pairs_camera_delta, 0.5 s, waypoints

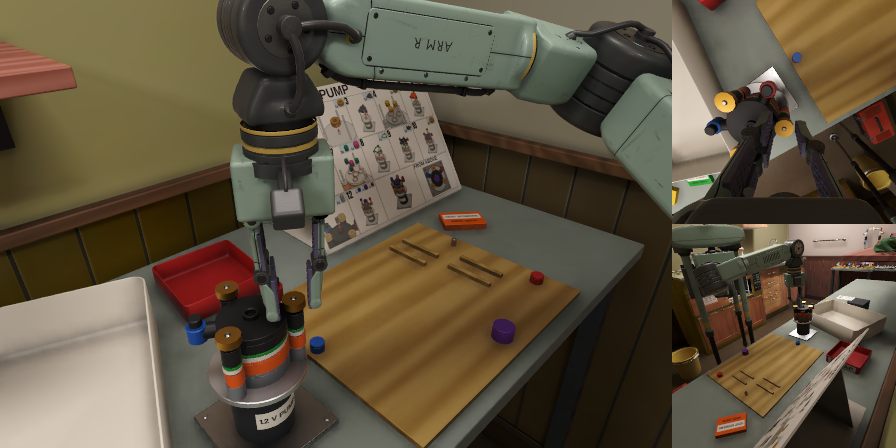R -43 67 460, 2 88 47, 99 -9 12, 29. Base. Camera 1237, -2 -88 -47

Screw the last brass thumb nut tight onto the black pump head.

position x=+0 y=+0 z=+1 rotation rx=-1.5 ry=-59.4 rz=-32.2 grip=-1
